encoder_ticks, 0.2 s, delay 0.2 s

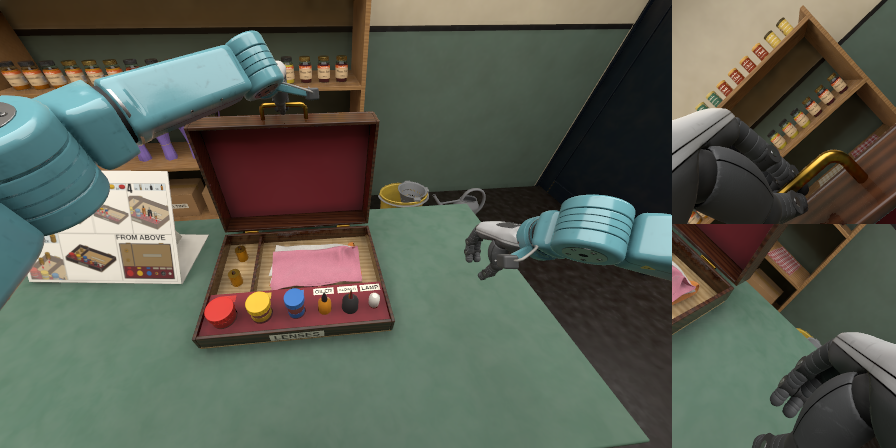R joints 87 79 -94 128 -130 61 -119, 438 -324 182, 0 0 -100, 100 0 0, 28, tips 15 25 125, 21 68 125, 4 68 125. L joints 105 6 -93 50 43 -51 63, 758 64 399, 51 1 -86, -86 -2 -51, 0, tips 16 -40 124, 24 -50 126, 4 -47 123. Torso joints 372. Base. Head -5 42. Camera 132 -7 595, 74 -6 -67, -9 -100 0
3043,2947,980,3508,572,2738,691,28,15,25,125,21,68,125,4,68,125,3239,2120,993,2612,2533,1463,2766,0,16,-40,124,24,-50,126,4,-47,123,372,0,0,2048,1992,2526

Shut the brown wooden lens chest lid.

3043,2947,980,3509,571,2738,691,28,15,25,124,21,68,125,4,68,125,3241,2123,993,2619,2534,1461,2766,0,16,-59,116,20,-37,120,4,-44,122,372,-22,0,2048,1993,2526
